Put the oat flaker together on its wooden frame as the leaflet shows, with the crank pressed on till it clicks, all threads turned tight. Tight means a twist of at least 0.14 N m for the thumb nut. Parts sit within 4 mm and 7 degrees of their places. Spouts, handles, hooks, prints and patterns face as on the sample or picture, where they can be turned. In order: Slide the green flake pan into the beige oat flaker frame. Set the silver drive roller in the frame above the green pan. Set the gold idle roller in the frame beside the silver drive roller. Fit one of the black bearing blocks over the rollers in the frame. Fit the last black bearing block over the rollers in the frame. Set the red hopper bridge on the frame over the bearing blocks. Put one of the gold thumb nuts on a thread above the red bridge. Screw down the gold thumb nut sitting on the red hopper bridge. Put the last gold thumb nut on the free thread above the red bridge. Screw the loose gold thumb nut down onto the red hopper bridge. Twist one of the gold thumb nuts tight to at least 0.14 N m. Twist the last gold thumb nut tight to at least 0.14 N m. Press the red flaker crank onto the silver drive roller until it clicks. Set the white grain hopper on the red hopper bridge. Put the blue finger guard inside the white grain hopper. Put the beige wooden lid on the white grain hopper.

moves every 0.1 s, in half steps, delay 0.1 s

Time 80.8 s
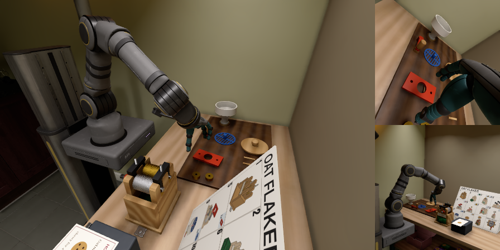C531 R510587366501600501565498576075t512495605i518583606m504583606e439508391

R544562537500470500500e558536490
R524550522499484498500
R513538510
R504522502
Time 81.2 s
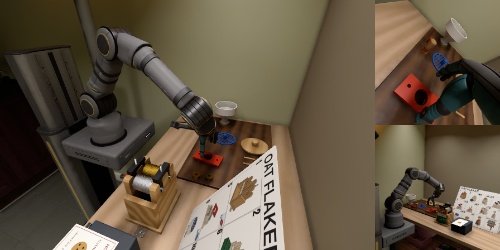C531 R517598372500600501550499586075t512495605i518583606m504583606e450515388

hold
hold
hold
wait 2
R500512500t501505500i500496500m500496500
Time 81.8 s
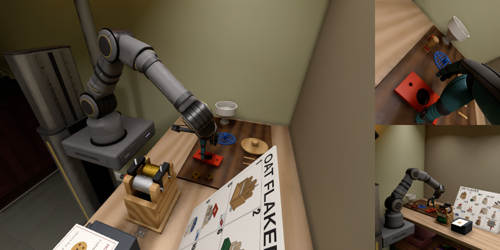C531 R518600373501600501550498587075t512495605i518583606m504583606e451516388

R500526500
R500538500i500497500m500496500
R499538498t500504500i500497500m500496500
R499532498t500504500i500497500m500496500
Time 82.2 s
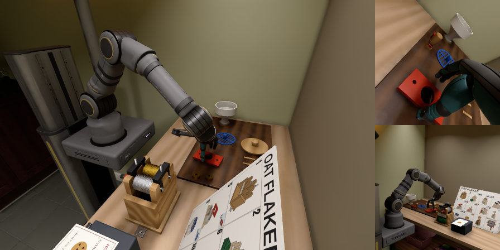C531 R518604373501600501550498587066t513500605i518579606m504579606e452517387

R500524500t500504500i500497500m500495500
Rt500504500i500497500m500495500
Rt500504500i500497500m500495500
Rt500504500i500497500m500495500
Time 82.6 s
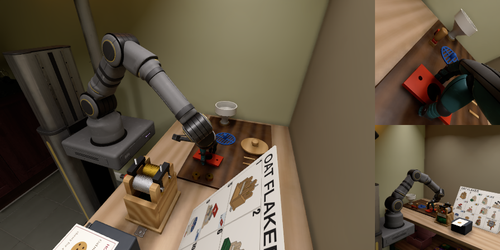C531 R518608373501600501550498587056t513505605i518575606m504573606e454519386

Rt500504500i500497500m500495500
Rt500504500i500497500m500500499
Rt500499500i500497500
R500492497i500496500
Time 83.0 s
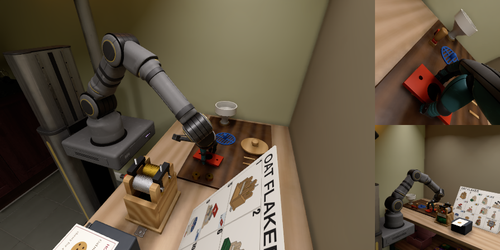C531 R518608373501600501550498587050t513508605i518571606m504571605e454519386

R499482498t500503500i500500499m500499500
R500468500t500511499i500497499m500497500
R500460500t501517498i500493500m500495500
R500468500t501517498i500491500m500494500
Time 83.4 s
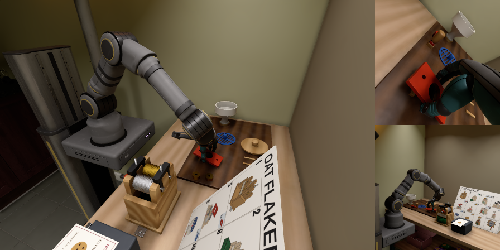C531 R517605373501600501550498586048t513510604i518571605m504571605e453518386

Rt501517498i500488499m500492499
Rm500491499
hold
hold
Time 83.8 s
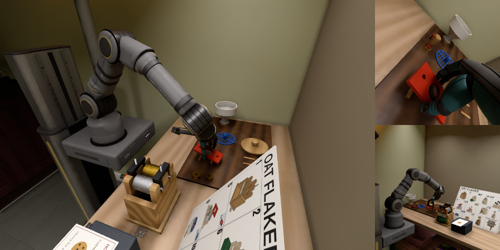C531 R517602373501600501550498586047t513510605i518570605m504570605e452516387

R495472494
R486446485500498497500
R470420468498496494500
R451410450495494491500
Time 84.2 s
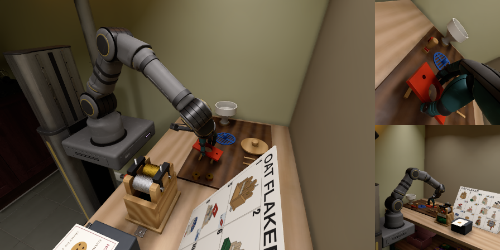C531 R516596371502600501550498587047t513510605i518570605m504570605e450515388

R432404429494492489500
R420406416495490486500
R412412406495490486500
R407420403495490486500
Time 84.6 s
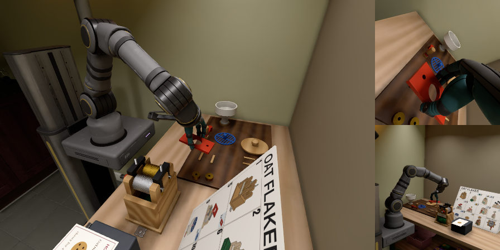C531 R505580359509600498545497589047t513510605i518570605m504570605e441510388

R403428398494488489500
R402438396494488489500
R407454403496490488500
R416470411496492488500
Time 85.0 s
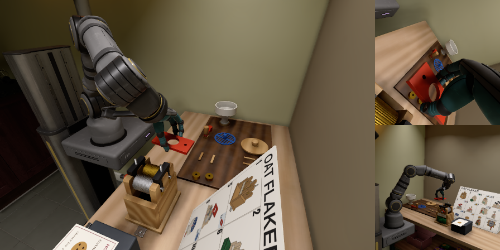C531 R488567341517598496539497592047t513510605i518570605m504570605e434508385

R432490429495492491500
R451506447
R471520469
R486524485
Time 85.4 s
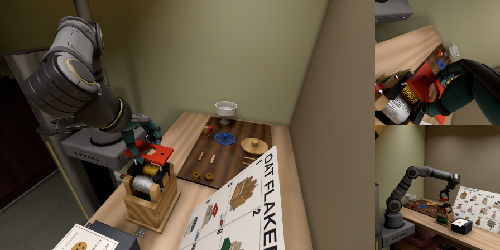C531 R477566329523597494535497594047t513510605i518569605m504570605e433510379

R496518495500500500500
hold
hold
hold
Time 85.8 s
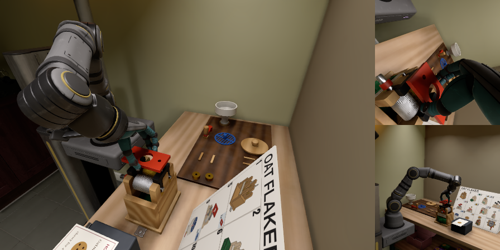C531 R475568328523597495535497594047t513510605i518569605m504570605e433511377

R500502500500500497500
R500504500499500496500
R500508500499500496500
R501512502
R503518500
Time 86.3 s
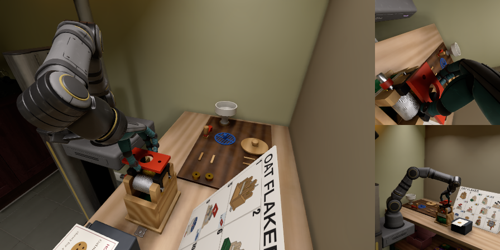C531 R475569328525597494535497594047t513510605i518569605m504570605e433511377

R502522499e510504500
R502524499
R500520500
R500512500
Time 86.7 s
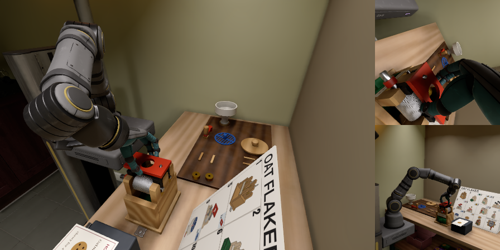C531 R476573328525597494535497594047t513510605i518569605m504570605e434512377

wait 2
R500502500t501513499i499492500m500495499
Rt500505500i500497500m500498500
Rt500499500i500501500m500501500
Rt500499500i500501500m500501500
Rt500499500i500502500m500502500
R502496499t500498500i500502500m500502500
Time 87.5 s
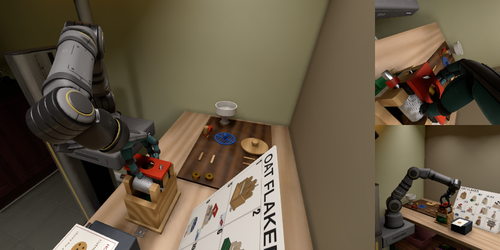C531 R475575328525597494534497594051t513508605i518571605m504571605e434512377

R502476499t500495500i500504500m500504500
R501452502500502500500t500496500m500503500
R502440503500516500500i500502500
R506438505501532502500
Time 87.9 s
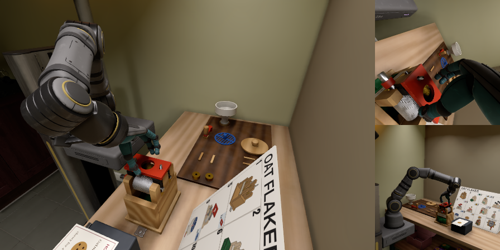C531 R476570328525597494535497593058t513504605i518575605m504575605e434511378

R512448509502550503500
R516458511502562503500
R517468512502568503500
R518474514504570505500
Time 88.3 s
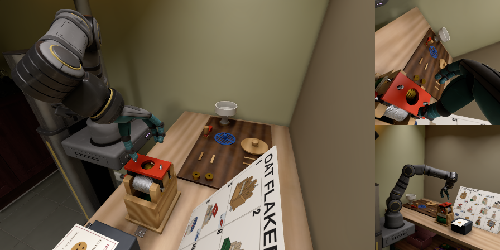C531 R477561329520597488562497578059t513504605i518575605m504575605e429507384

R519482515505572504500
R521486514505572504500
R521490514504572502500
R522494516504570502500
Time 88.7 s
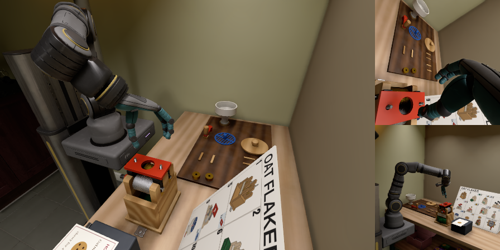C531 R480558332511598483590497544059t513504605i518575605m504575605e422503394

R522496516504570502500
R524500514504570502500
R523502513504570499500
R523504513504568499500
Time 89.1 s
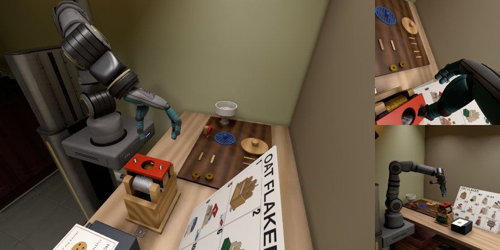C531 R483557334503598483600498508059t513504605i518575605m504575605e415502403

R520504513504562499500
R520504513504558499500
R519506511504556499500
R519508511504554499500
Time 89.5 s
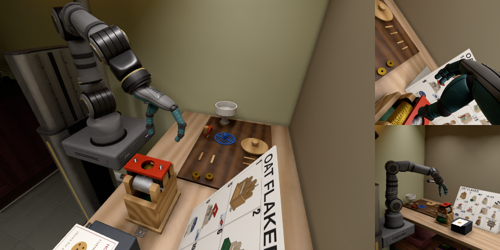C531 R487558337497599485594498466059t513504605i518575605m504575605e412501407

R517510509503552498500
R517510509503550498500
R517510509503550498500
R517512509503552498500
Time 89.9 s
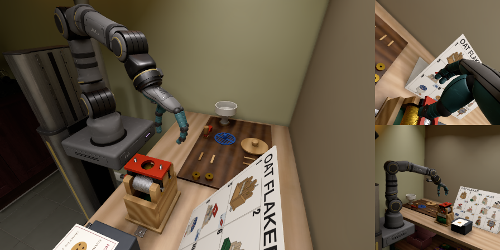C531 R490560339494599489579498438059t513504605i518575605m504575605e412501409

R517514509503554498500
R517514509502556496500
R519516511502558496500
R520520513502562496500
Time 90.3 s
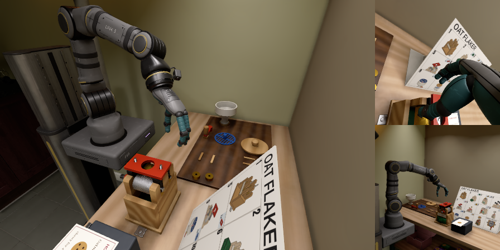C531 R493562341492599493555499416059t513504605i518575605m504575605e416501408

R523522513504566495500
R524524514502570493500
R524528514501572494500
R522532516501572494500
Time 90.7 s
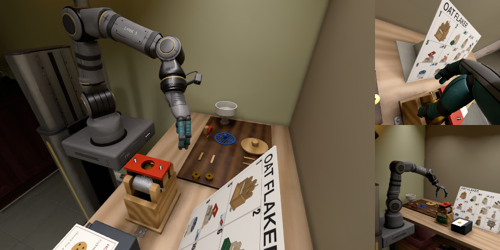C531 R497566344493600498517499402059t513504605i518575605m504575605e422502403

R522536516501572494500
R522538516501572494500
R522544516499572496500
R521548514499572496500
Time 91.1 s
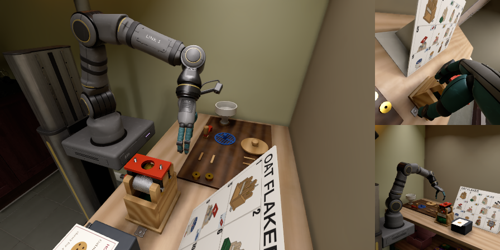C531 R500573347496600501473500404059t513504605i518575605m504575605e433505395

R522556516498572494500
R521562514496570495500
R519570515498560497500
R517576512499548498500
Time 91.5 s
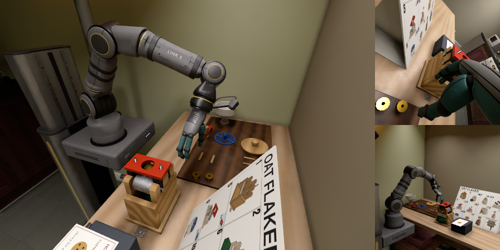C531 R504583350499600500435500424059t513504605i518575605m504575605e445512389

R512576509499530498500
R506570505
R504554502
R501540502
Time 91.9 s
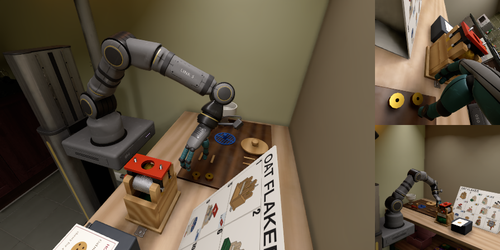C531 R506596351499600500423499436059t513504605i518575605m504575605e454519386

R500522500
R500510500
hold
hold
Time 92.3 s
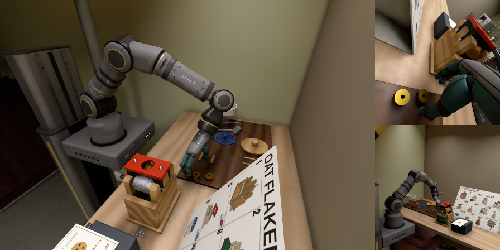C531 R507600351500600500423500436059t513504605i518575605m504575605e455521385

hold
R499512498t500504500i500495500m500495500
R499526498e504510489
R499538498t500504500i500495500m500495500
R500540500t500504500i500495500m500495500
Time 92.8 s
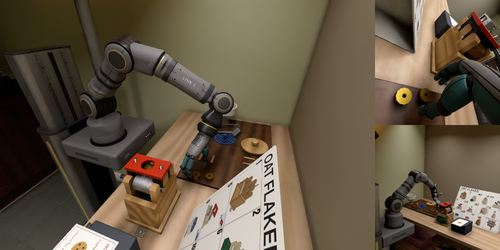C531 R507603351500600500423499436051t513507605i518571605m504571606e456521385

R500534500i500495500m500495500
R499524498t500503500i500495500m500495500
Rt500504500i500495500m500495500
Rt500504500i500495500m500494500
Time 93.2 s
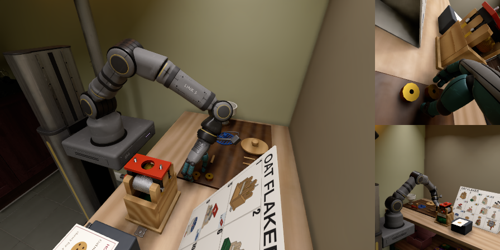C531 R507608351500600500423500436042t513510605i518565605m504565606e458524383

R500500500t500504500i500495500m500494500
Rt500505500i500495500m500494500
Rt500505500i500495500m500494500
Rt500505500i500495500m500494500
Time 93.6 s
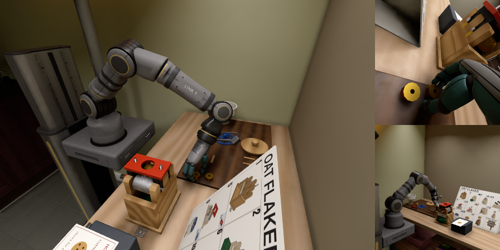C531 R507609351500600500423500436030t513516605i518559605m504558606e458524383

R500490500t500505500i500495500m500494500
R500480500t500505500i500495500m500494500
R502468499t500503500i500494500m500494500
R500462497t500504499i500498499m500498499
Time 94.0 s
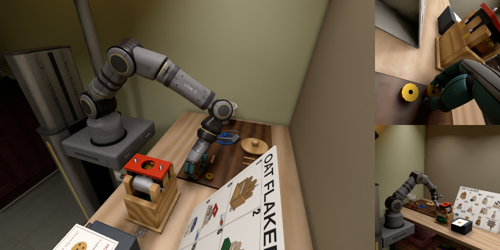C531 R507607352500600500423500436021t513519605i518553606m504552606e457523383

R499470498t500510498i500496498m500498498
Rt501515496i500494497m500496497
Rt501516496i499492498
Ri499491498m500494498
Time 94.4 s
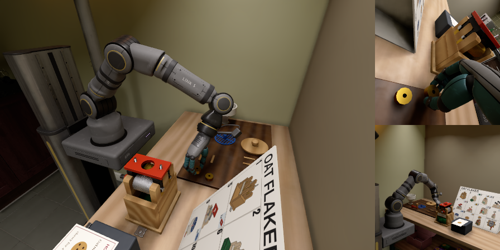C531 R507602351500600500423500436018t513521605i518553605m504551605e456521384

Ri499490497
R499494498502500499500
R496472498501498494500
R489442496499494488500
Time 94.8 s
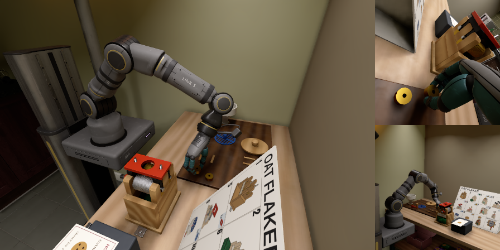C531 R506602351500600500423500436018t513521605i517552605m503551606e456521384

R472410494493486475500
R456388489488478461500
R441378485480472452500
R434378483477468447500
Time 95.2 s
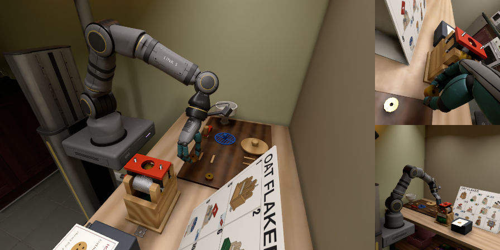C531 R503589350513599497428508431018t513521605i517552605m503551606e443511389

R431386480471466449500
R432390477468462452500
R435400472462460461500
R438406469459456466500
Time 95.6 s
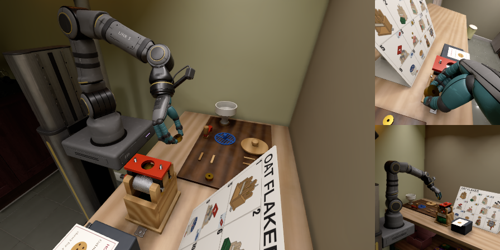C531 R491566346548587487452514414018t513521605i517552605m503551606e416502409

R445420464454452477500
R452432464455450487500
R463448463456448501500
R475462461458448515500
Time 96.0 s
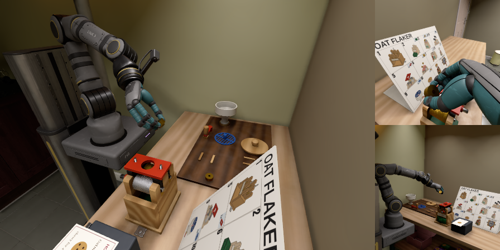C531 R482552340564575482480494402018t513521605i517552605m503551606e398506424

R486480463464446525500
R495492464469446532500
R501504466475446537500
R508512468479448542500
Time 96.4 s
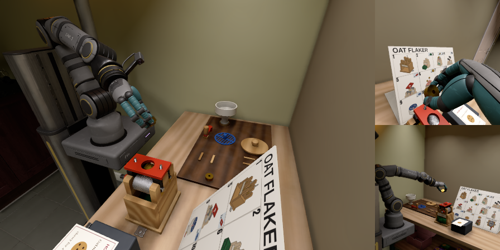C531 R479548334558580486515473405018t513521605i517552605m503551606e389508418

R515522471485450547500
R521530471490450549500
R525536473494450551500t500515496
R527540476498450552500
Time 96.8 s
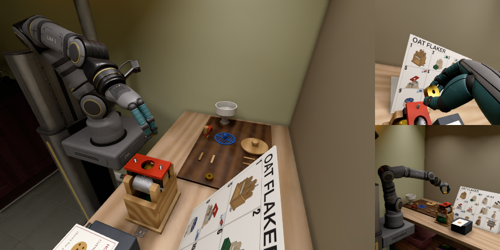C531 R481552329537593493551474418018t513521605i517552605m503551606e386508401

R527542479502454549500e544504413
R525542483504460545500e548504422
R519542485504468535500e541506438
R513540487503476523500e531506458
